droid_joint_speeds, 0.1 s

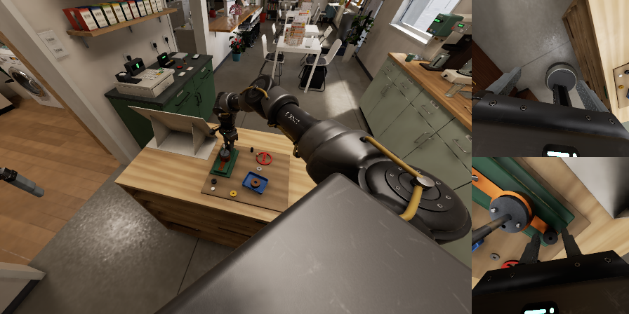R joints 87 21 -134 46 -52 27 -146, 654 -367 75, 0 0 -100, 100 4 0, 42. L joints 119 36 -113 94 -84 23 144, 549 315 360, 0 0 -100, 0 -100 0, 110. Torso joints 871. Head -35 49. Camera 114 -44 713, 54 -37 -76, -57 -82 0

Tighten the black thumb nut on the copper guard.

[-0.01, -0.02, -0.02, -0.03, 0.01, 0.02, -0.02, 0.98, 0.00, 0.00, 0.00, -0.01, 0.00, 0.00, -0.01, 0.00, 0.000, 0.00, 0.00]
